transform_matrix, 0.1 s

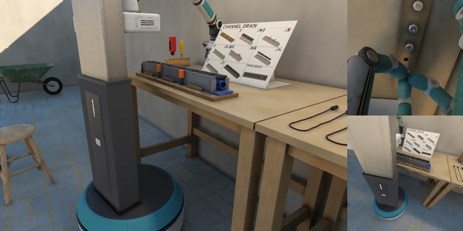R 760 29 903, 0 0 -100, 51 -86 0, 5, tips 0 -9 133, 89 -29 145, 7 10 133, -7 8 133, -89 -29 145. Base. Camera -574 -981 1100, 64 69 -34, 73 -68 -1
matrix: 0.860 0.511 -0.001 0.760 0.511 -0.860 0.000 0.029 0.000 -0.001 -1.000 0.903; gripper: 0.005; thumb: 0.000 -0.009 0.133; index: 0.089 -0.029 0.145; middle: 0.007 0.010 0.133; ring: -0.007 0.008 0.133; little: -0.089 -0.029 0.145
base: 0.000 0.000 0.000

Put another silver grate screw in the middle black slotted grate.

matrix: 0.853 0.522 -0.002 0.749 0.522 -0.853 -0.001 0.030 -0.002 -0.001 -1.000 0.937; gripper: 0.000; thumb: 0.000 -0.003 0.129; index: 0.090 -0.029 0.145; middle: 0.003 0.004 0.129; ring: -0.002 0.004 0.129
